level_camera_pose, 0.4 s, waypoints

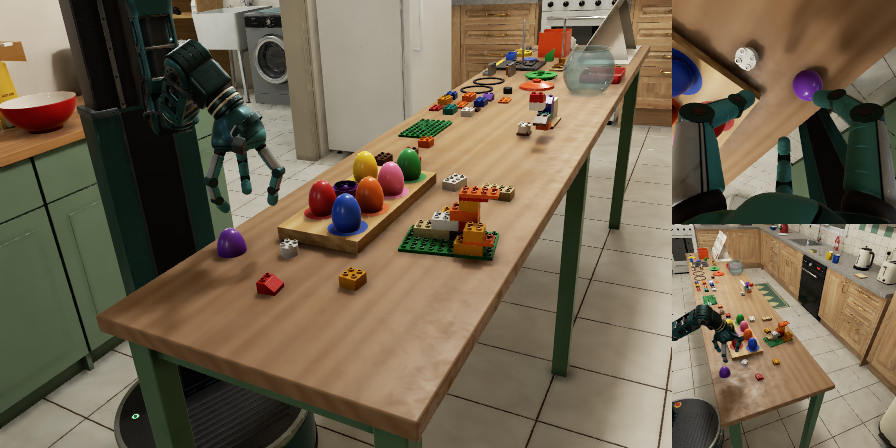R -188 388 997, 0 100 0, -94 0 34, 77, tips 0 -47 153, 40 23 153, -40 23 152. Base. Camera 487, -3 41 91, 100 8 0
R453597499500600500406500534077t500500500i500500500m500500500 B500500500

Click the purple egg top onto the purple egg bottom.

R443605496500600500413500549077t500501500i499499500m501500500
